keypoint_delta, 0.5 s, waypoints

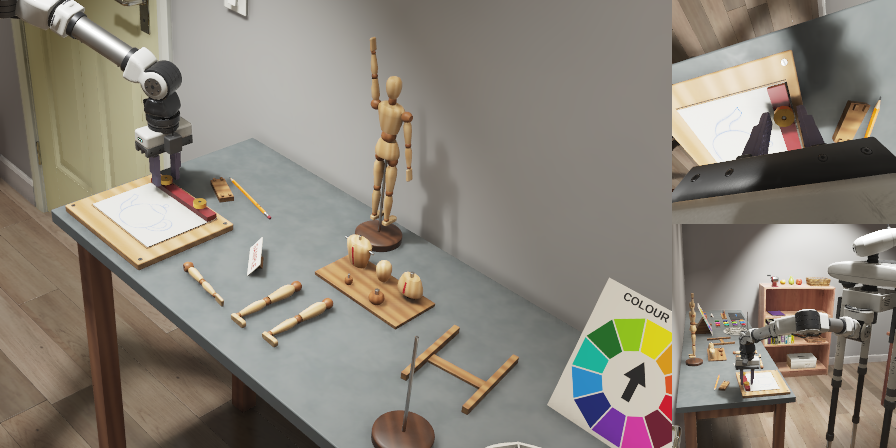R -301 1008 1713, 0 100 2, 74 -1 67, 36. Base. Camera 1056, 3 54 84, 100 -6 0

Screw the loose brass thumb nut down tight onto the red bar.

R500500500526500525475501475
